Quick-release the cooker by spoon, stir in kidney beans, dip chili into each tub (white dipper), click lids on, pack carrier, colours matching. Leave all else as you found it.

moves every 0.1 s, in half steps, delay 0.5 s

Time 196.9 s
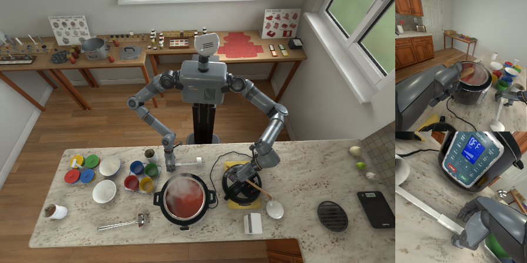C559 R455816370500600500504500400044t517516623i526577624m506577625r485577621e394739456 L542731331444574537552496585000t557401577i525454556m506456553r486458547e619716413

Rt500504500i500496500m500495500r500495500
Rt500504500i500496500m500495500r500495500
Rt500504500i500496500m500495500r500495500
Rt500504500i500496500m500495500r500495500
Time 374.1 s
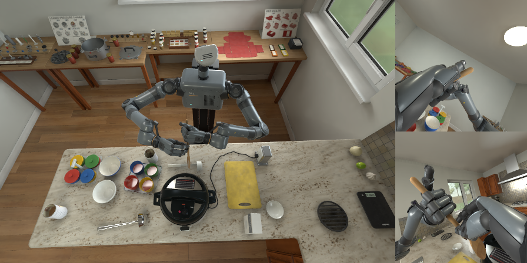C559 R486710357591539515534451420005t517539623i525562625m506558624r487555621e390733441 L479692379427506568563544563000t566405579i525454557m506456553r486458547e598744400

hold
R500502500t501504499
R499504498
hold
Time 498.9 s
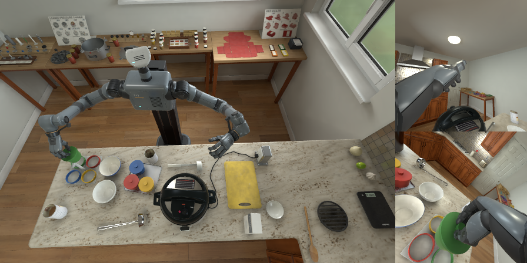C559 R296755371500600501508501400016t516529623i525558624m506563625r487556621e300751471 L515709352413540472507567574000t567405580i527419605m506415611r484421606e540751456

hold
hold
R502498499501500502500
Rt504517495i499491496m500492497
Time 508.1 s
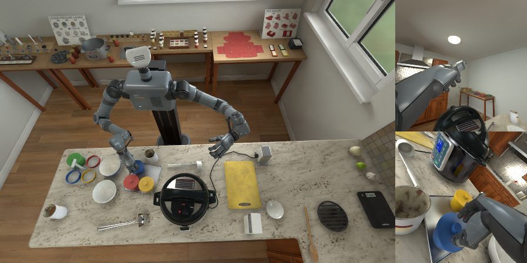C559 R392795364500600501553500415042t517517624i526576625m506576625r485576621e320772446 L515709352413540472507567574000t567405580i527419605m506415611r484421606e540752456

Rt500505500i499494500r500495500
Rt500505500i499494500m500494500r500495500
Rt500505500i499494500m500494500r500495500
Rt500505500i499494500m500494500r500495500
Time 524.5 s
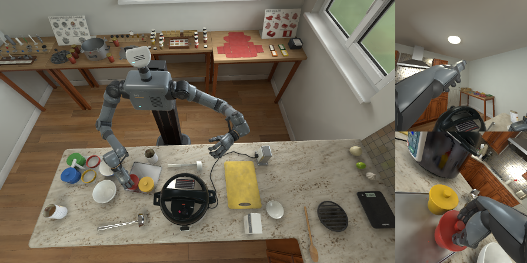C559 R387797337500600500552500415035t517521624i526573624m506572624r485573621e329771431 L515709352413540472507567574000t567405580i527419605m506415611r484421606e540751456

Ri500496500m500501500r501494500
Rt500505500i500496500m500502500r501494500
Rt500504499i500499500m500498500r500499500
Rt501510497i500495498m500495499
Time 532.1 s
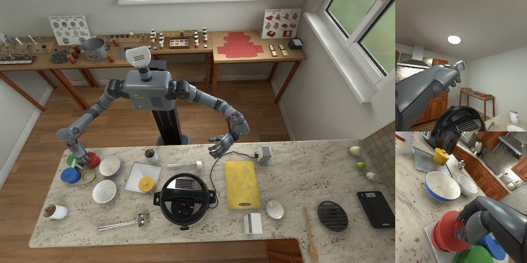C559 R304796378501600498552498415018t517530623i525565625m506564625r486559621e315770480 L515709352413540472507567574000t567405580i527419605m506415611r484421606e540751456

Rt500489500r499510500
Rt500492500
Rt500495500
hold
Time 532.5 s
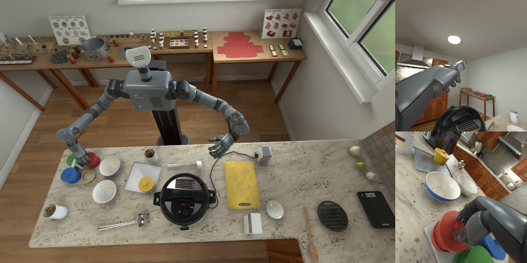C559 R304796378501600498552498415023t517528623i525567625m506567625r486562621e315770480 L515709352413540472507567574000t567405580i527419605m506415611r484421606e540751456

R500494500
R500466500t501500500
R500438500t500503500
R506426498t500504500
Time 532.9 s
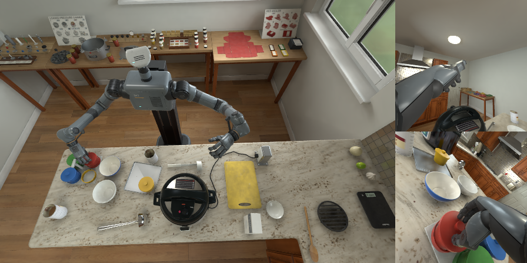C559 R304796378501600498552498415040t517517623i526574625m506574625r485573621e315770480 L515709352413540472507567574000t567405580i527419605m506415611r484421606e540751456

R515432494t500503500i500501500r500501500
R540452483502506499500
R568476470502510499500t500499500i500501500m500501500r500502500
R588494460500512500500t500499500i500501500
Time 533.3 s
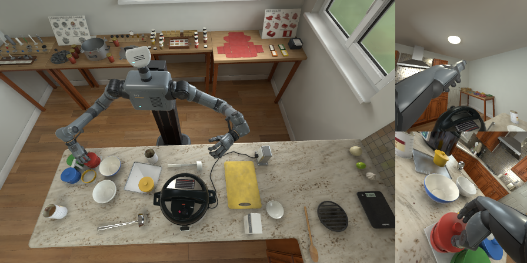C559 R304791378501600498552498415042t517516623i526574625m506574625r485574621e315770480 L515709352413540472507567574000t567405580i527419605m506415611r484421606e540751456

R599502456500512500500i500501500m500502500r500502500
R603506457499514498500t500499500i500501500
R603504457499514498500i500501500
R603504457500514500500
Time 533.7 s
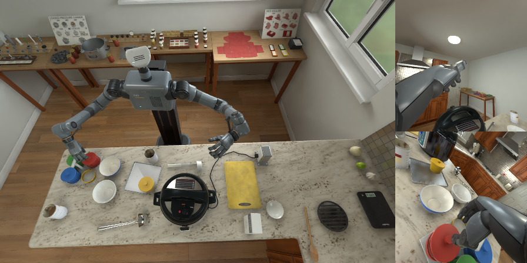C559 R311779376501600499550499413039t517519623i526575625m506574625r485574621e311767476 L515709352413540472507567574000t567405580i527419605m506415611r484421606e540751456

R603506457500514500500
R603506457498514501500e529520440
R603504457498512501500
R603504457500512500500
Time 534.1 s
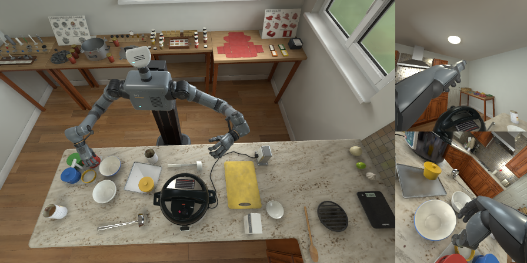C559 R332780367501600499541499409042t517518623i526576625m506576625r485576621e313769470 L515709352413540472507567574000t567405580i527419605m506415611r484421606e541751456

R603506457499514498500
R602506459499514498500
R602506459500514500500
R604506458500514500500
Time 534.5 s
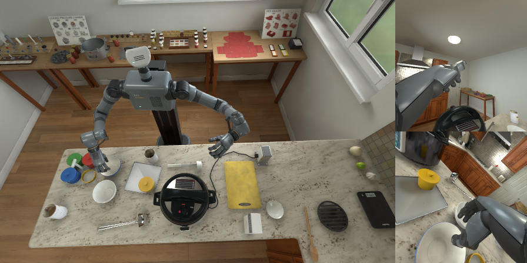C559 R353781358500600499531499405042t517517623i526576625m506576625r485576621e317772458 L515709352413541472507567574000t567405580i527419605m506415611r484421606e541752456

R604504458500512500500
R602504459500512500500
R602506459500514500500
R602506459500514500500
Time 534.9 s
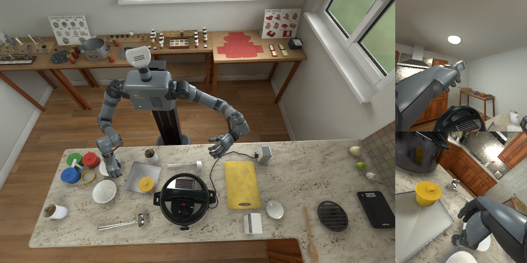C559 R375782349500600500521500402042t517517623i526576625m506576625r485577621e326775443 L515709352413541472507567574000t567405580i527419605m506415611r484421606e541752456

R593504463500512500500
R556502479
R517502494497502499500
R496500501
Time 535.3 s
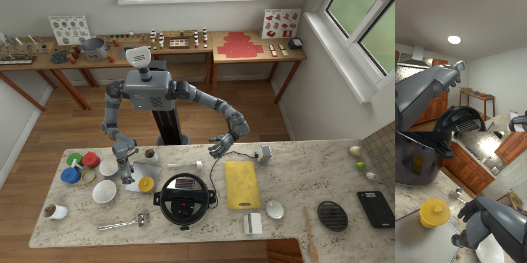C559 R397784340500600501511501401042t517517623i526576625m506576625r485577621e340774427 L515709352413541472507567574000t567405580i527419605m506415611r484421606e541752456

R494500502499500498500
R498506501
R507534495
R512558491
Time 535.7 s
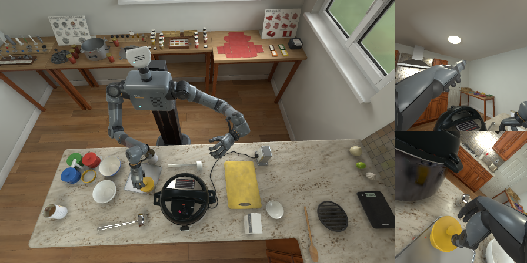C559 R413784333499600501503501400042t517517623i526576625m506576625r485577621e355771417 L516709352413540472507566574000t567405580i527419605m506415611r484421606e541752456

R507558495
R502544499
R498522501
R498506501
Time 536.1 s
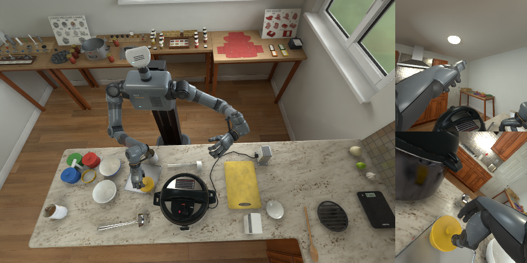C559 R413786333500600500503500400042t517517623i526576625m506576625r485577621e354772418 L515709352413541472508567574000t567405580i527419605m506415611r484421606e541752456

hold
R500500500t500503500i500497500m500496500r500496500
Rt500505500i500495500m500494500r500494500
Ri500495500m500494500r501494500
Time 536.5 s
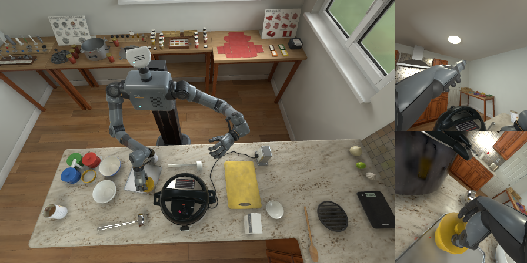C559 R414797332500600500503500400042t517517623i526576625m506576625r485577621e355774420 L515709352413540472507567574000t567405580i527419605m506415611r484421606e541752456

Rt500504500i500495500m500494500r501494500
Rt500503500i500495500m500494500r501494500
Rt500503500i500495500m500494500r501494500
Rt500504500i500495500m500494499r501494500
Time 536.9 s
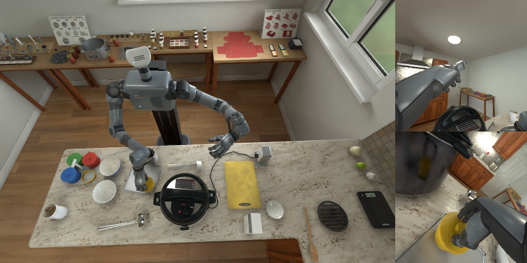C559 R414797332500600500503500400039t517519623i526575625m506574625r485574621e355774421 L515709352413540472507567574000t567405580i527419605m506415611r484421606e541752456

Rt500504500i500495500m500494499r501494499
Rt500504500i500495500m500499500r501494499
Rt500499500i499495500r501494500
Ri499495500
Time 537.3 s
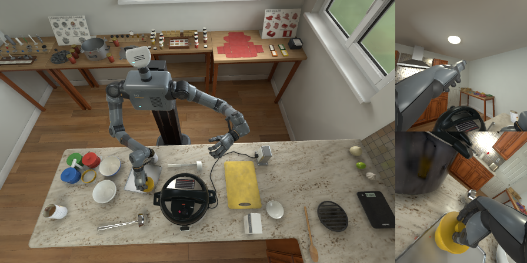C559 R414797332500600500503500400027t517524623i525568625m506566625r486566621e355774421 L515709352413540472507567574000t567405580i527419605m506415611r484421606e541752456

Rt500501500i500498500m500499500
Rt501511498i500497498m500497498
Rt501517496i500494497m500495498
Rt501514497
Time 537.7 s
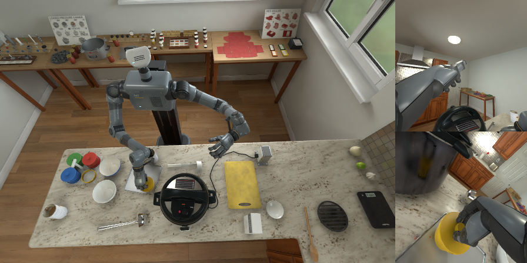C559 R414797332500600500503500400020t517526624i525562625m506563625r486559621e355774421 L515709352413540472507567574000t567405580i527419605m506415611r484421606e541752456

Rt501513497i499493498
Rm500494498
hold
hold
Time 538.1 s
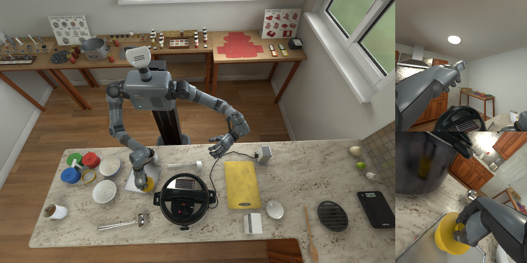C559 R414797332500600500503500400018t517527623i525560624m506563625r487556621e355774421 L515709352413540472507567574000t567405580i527419605m506415611r484421606e541752456

hold
hold
hold
hold
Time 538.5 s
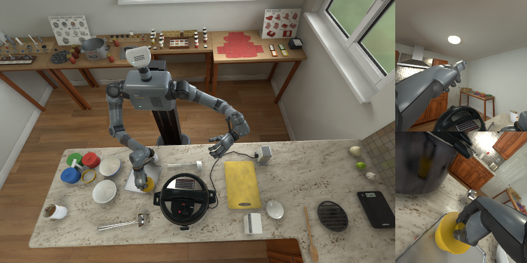C559 R414797332500600500503500400016t517528623i525560624m506563625r487556621e355774421 L515709352413540472507567574000t567405580i527419605m506415611r484421606e541752456

hold
R500478500
R500456500
R500434500t501514496
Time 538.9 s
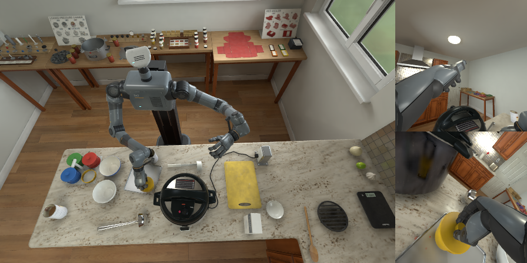C559 R414797332500600500503500400016t517528623i525560624m506563625r487556621e355774421 L515709352413540472507567574000t567405580i527419605m506415611r484421606e541752456

R498424501
R490422502t502515495i499492497m500493497e496476474
R475430503t502517495i499491497
R443450509500498500500t502518495i499490497m500492497
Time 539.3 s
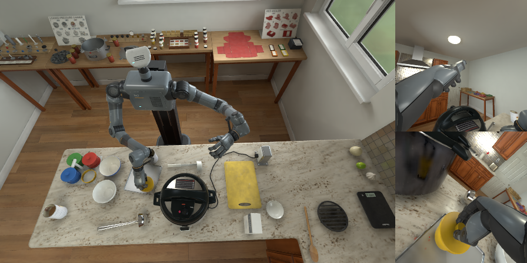C559 R414794332500600500503500400016t517528623i525560624m506563625r487556621e355774420 L515709352413540472507567574000t567405580i527419605m506415611r484421606e541752456

R415472513502496499500
R397488516502494499500
R392492515500494500500
R391492516
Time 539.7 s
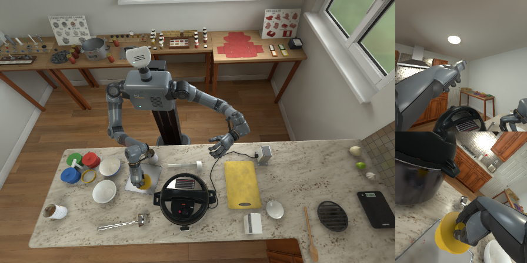C559 R413779332500600500503500400016t517529623i525559624m506563625r487556621e355770416 L515709352413540472507567574000t567405580i527419605m506415611r484421606e541752456

R392492515501496502500
R392492515501494502500
R392492515
R391494516500496500500
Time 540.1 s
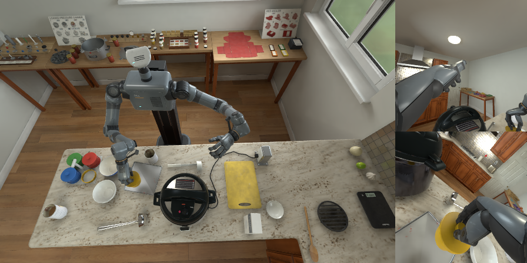C559 R394773335501600500507500400016t517529623i525559625m506563625r487556621e346770419 L515709352413540472507567574000t567405580i527419605m506415611r484421606e541752456

R391494516500494500500
R393492517
R393492517501496502500
R393492517501496502500
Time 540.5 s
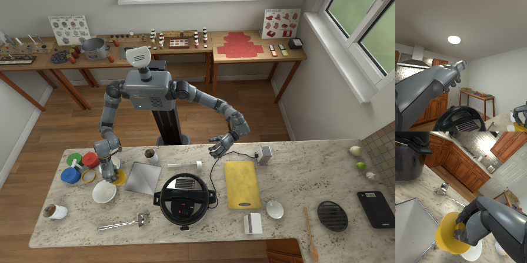C559 R371771338500600500510500401016t517529623i525559625m506563625r487556621e334772428 L515709352413540472507567574000t567405580i527419605m506415611r484421606e541752456

R393492517502496499500
R391492518502496499500
R391494518500496500500
R393494517501496502500
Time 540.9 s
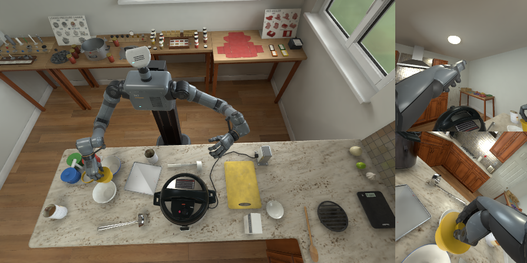C559 R348770342500600500514500401016t517529623i525559625m506563625r487556621e324771437 L515709352413540472507567574000t567405580i527419605m506415611r484421606e541752456

R401494516501494502500
R437494509
hold
R500498500
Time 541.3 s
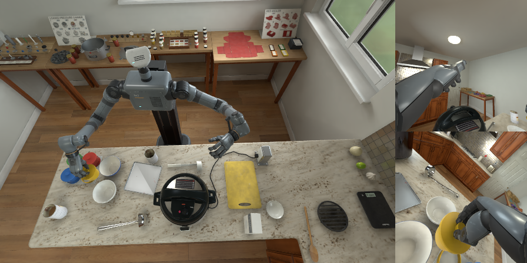C559 R325768345500600501518501402016t517529623i525559625m506563625r487556621e317768443 L515709352413540472507567574000t567405580i527419605m506415611r484421606e541752456

hold
hold
hold
hold
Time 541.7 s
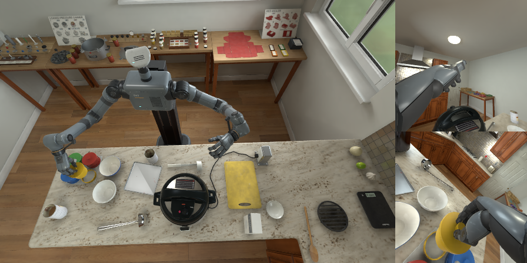C559 R308767348500600501521501402016t517529623i525559625m506563625r487556621e312764446 L515709352413541472507567574000t567405580i527419605m506415611r484421606e541752456

hold
hold
R499536503497500499500
R496570506496500500500
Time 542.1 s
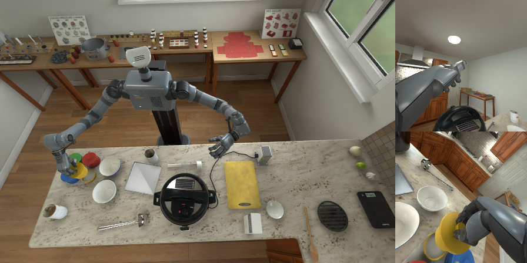C559 R309767347500600501521501402016t517529623i525559625m506563625r487556621e312764446 L515709352413540472507567574000t567405580i527419605m506415611r484421606e541752456

R493582509
R493570509
R493560509
R491546510
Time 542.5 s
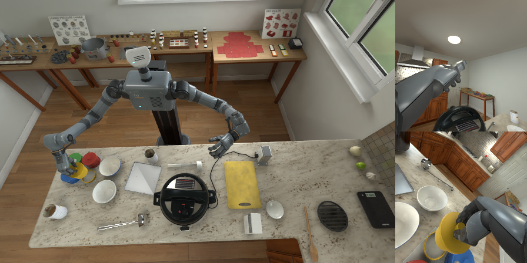C559 R308768347500600500521500402016t517529623i525559625m506563625r487556621e312764446 L515709352413540472507567574000t567405580i527419605m506415611r484421606e541752456

R494526507
hold
hold
hold
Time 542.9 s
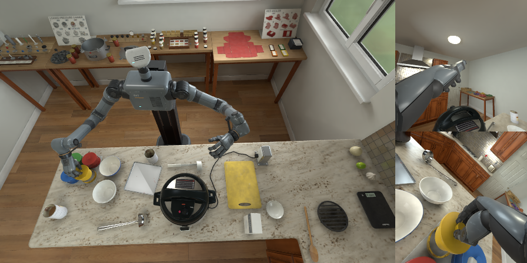C559 R307784349500600499521499402016t517529623i525559625m506563625r487556621e315770453 L515709352413541472507567574000t567405580i527419605m506415611r484421606e541752456

hold
R500510500
R503522501
R503528501
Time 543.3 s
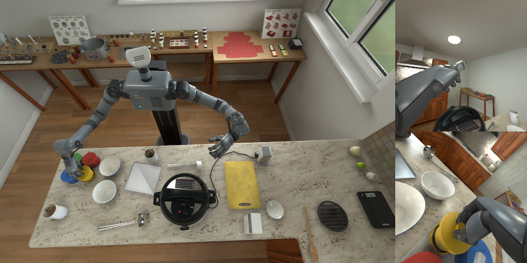C559 R306789350500600499521499402016t517529623i525559625m506563625r487556621e316771456 L515709352413541472507567574000t567405580i527419605m506415611r484421606e541752456

R501526502
R500522500
R500518500
hold
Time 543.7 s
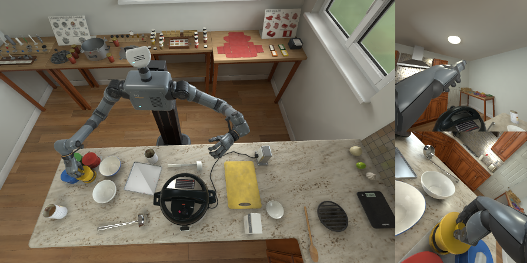C559 R306791350500600499521499402016t517529623i525559625m506563625r487556621e317771456 L515709352413540472507567574000t567405580i527419605m506415611r484421606e541752456

hold
R500508500
hold
R499500498
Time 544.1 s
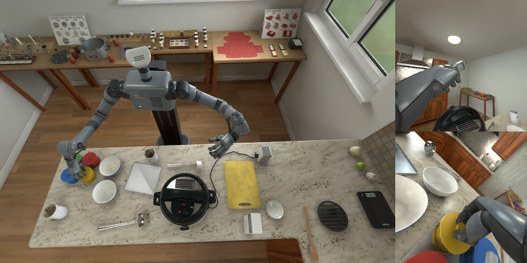C559 R306796350500600499520499402016t517529623i525559625m506563625r487556621e318773457 L515709352413540472507567574000t567405580i527419605m506415611r484421606e541752456

hold
hold
hold
hold
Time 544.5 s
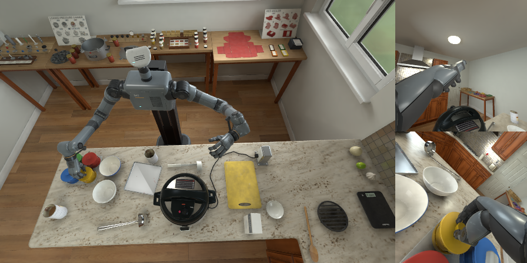C559 R306796350500600498520498402015t516529623i525559625m506563625r487556621e318773457 L515709352413540472507567574000t567405580i527419605m506415611r484421606e541752456

hold
hold
hold
Rt503517495i499491497
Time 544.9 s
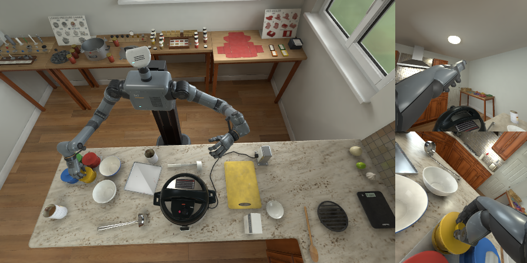C559 R306796350500600499520499402016t516529623i525559625m506563625r487556621e318773457 L515709352413540472507567574000t567405580i527419605m506415611r484421606e541752456

Rt501508498i500496499m500496499
Rt500499500i500501500m500501500
R500500500r500501500
Rt500499500i500502500m500502500r500502500
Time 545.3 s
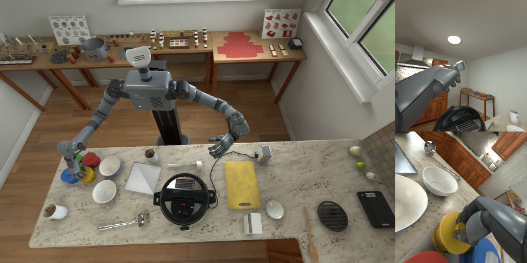C559 R306796350500600499520499402016t516529623i525559625m506563625r487556621e318773457 L515709352413540472507567574000t567405580i527419605m506415611r484421606e541752456

Rt500498500i500502500m500502500r500503500
Rt500497500i500503500m500503500r500504500
Rt500491500i501511500m500508500r499512500
Rt500489500i501511500r499515500
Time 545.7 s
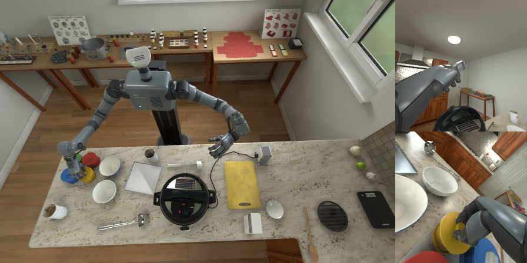C559 R306796350500600499521499402018t516527623i525560625m506564625r487556621e318773457 L515709352413540472507567574000t567405580i527419605m506415611r484421606e541752456

Rt501490500r499512500
hold
Rm500501499
Rm500500499
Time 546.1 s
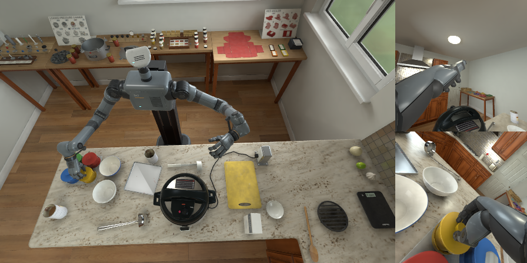C559 R306796350500600499521499402024t516525623i525563625m506567625r486560621e318773457 L515709352413540472507567574000t567405580i527419605m506415611r484421606e541752456

R502482499
R504454499i500501500m500501500r500501500
R507432497t500504500
R513426499t500503500i500503500m500503500r500502500
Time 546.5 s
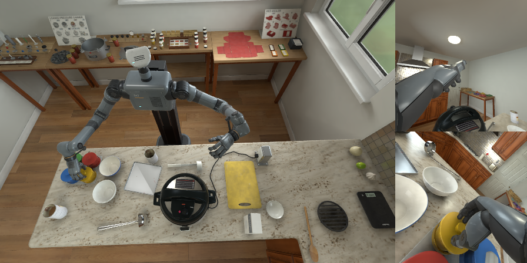C559 R306796350500600499521499402042t517515623i526573625m506574625r485574621e318773457 L515709352413540472507567574000t567405580i527419605m506415611r484421606e541752456

R520422507t500501500i500503500m500503500r500503500
R530422517t500501500i500502500m500501500r500501500
R540422527t499495500i501506500m500506500r499506500
R550422535t499500500i500502500m500502500r500502500
